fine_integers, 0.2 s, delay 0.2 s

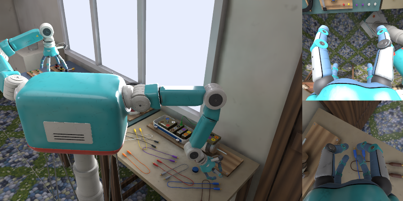R 7 -670 89, 7 -67 -74, -51 61 -61, 32, tips 0 -22 123, 22 0 123, 0 23 123, -23 0 123. L 406 259 469, 1 0 -100, 0 -100 0, 126, tips 0 73 123, 73 0 123, 0 -73 123, -73 0 123. Base. Camera -930 -368 1046, 86 4 -50, 5 -100 2
651,-67023,8879,7805,-27059,10844,3212,0,-2231,12315,2227,0,12290,0,2321,12345,-2283,0,12279,40594,25924,46887,31408,-8,85,12610,0,7273,12312,7280,0,12308,0,-7278,12309,-7280,0,12308,0,0,0

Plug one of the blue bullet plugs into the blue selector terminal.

-2054,-67283,4253,10333,-24606,10174,3210,0,-2240,12314,2260,0,12302,0,2304,12346,-2338,0,12350,40602,25911,46883,31412,-8,69,12610,0,7273,12311,7280,0,12308,0,-7278,12309,-7280,0,12308,0,0,0
